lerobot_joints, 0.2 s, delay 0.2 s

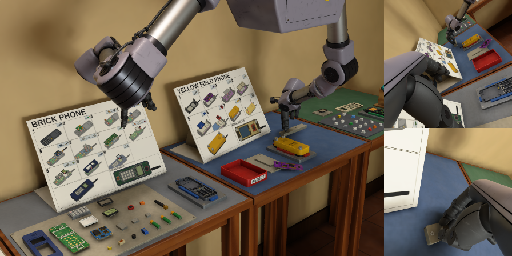R joints -5 16 64 -20 -34 64, 384 -479 34, 0 0 -100, 71 -70 0, 5, tips 15 36 124, 21 55 126, 5 56 125, -12 43 56, -28 40 51. L joints -18 53 125 90 -68 -58, 320 281 293, 0 -17 -99, -18 97 -17, 96, tips 15 12 123, 26 -105 124, 5 -106 125, -16 -106 122, -40 -102 103. Torso joints 736. Base. Camera -834 987 767, 73 -58 -36, -63 -78 -3
{"right_j1.pos": -5.5, "right_j2.pos": 16.3, "right_j3.pos": 63.8, "right_j4.pos": -20.0, "right_j5.pos": -34.5, "right_j6.pos": 63.9, "right_grip.pos": 5, "right_thumb_x.pos": 14.7, "right_thumb_y.pos": 35.6, "right_thumb_z.pos": 124.4, "right_index_x.pos": 21.1, "right_index_y.pos": 55.0, "right_index_z.pos": 125.9, "right_middle_x.pos": 5.0, "right_middle_y.pos": 56.1, "right_middle_z.pos": 124.9, "right_ring_x.pos": -11.8, "right_ring_y.pos": 42.7, "right_ring_z.pos": 55.7, "right_little_x.pos": -27.7, "right_little_y.pos": 40.1, "right_little_z.pos": 50.7, "left_j1.pos": -17.7, "left_j2.pos": 53.2, "left_j3.pos": 124.9, "left_j4.pos": 89.6, "left_j5.pos": -68.3, "left_j6.pos": -58.2, "left_grip.pos": 100, "left_thumb_x.pos": 15.0, "left_thumb_y.pos": 12.0, "left_thumb_z.pos": 123.1, "left_index_x.pos": 25.9, "left_index_y.pos": -105.5, "left_index_z.pos": 124.4, "left_middle_x.pos": 5.0, "left_middle_y.pos": -106.2, "left_middle_z.pos": 125.3, "left_ring_x.pos": -16.1, "left_ring_y.pos": -106.3, "left_ring_z.pos": 121.7, "left_little_x.pos": -39.7, "left_little_y.pos": -102.1, "left_little_z.pos": 103.2, "t1.pos": 735.9, "forward.pos": 0.0, "left.pos": 0.0, "turn_left.pos": 0.0}

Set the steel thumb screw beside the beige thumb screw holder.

{"right_j1.pos": -5.2, "right_j2.pos": 16.2, "right_j3.pos": 63.1, "right_j4.pos": -20.4, "right_j5.pos": -34.0, "right_j6.pos": 64.2, "right_grip.pos": 0, "right_thumb_x.pos": 16.1, "right_thumb_y.pos": 49.9, "right_thumb_z.pos": 119.5, "right_index_x.pos": 20.2, "right_index_y.pos": 46.2, "right_index_z.pos": 122.9, "right_middle_x.pos": 5.0, "right_middle_y.pos": 50.8, "right_middle_z.pos": 122.6, "right_ring_x.pos": -11.6, "right_ring_y.pos": 42.3, "right_ring_z.pos": 56.0, "right_little_x.pos": -27.3, "right_little_y.pos": 39.4, "right_little_z.pos": 51.2, "left_j1.pos": -17.7, "left_j2.pos": 53.2, "left_j3.pos": 124.9, "left_j4.pos": 89.5, "left_j5.pos": -68.3, "left_j6.pos": -58.2, "left_grip.pos": 100, "left_thumb_x.pos": 15.0, "left_thumb_y.pos": 12.0, "left_thumb_z.pos": 123.1, "left_index_x.pos": 25.9, "left_index_y.pos": -105.4, "left_index_z.pos": 124.4, "left_middle_x.pos": 5.0, "left_middle_y.pos": -106.2, "left_middle_z.pos": 125.3, "left_ring_x.pos": -16.1, "left_ring_y.pos": -106.3, "left_ring_z.pos": 121.7, "left_little_x.pos": -39.7, "left_little_y.pos": -102.0, "left_little_z.pos": 103.2, "t1.pos": 735.9, "forward.pos": 0.0, "left.pos": 0.0, "turn_left.pos": 0.0}
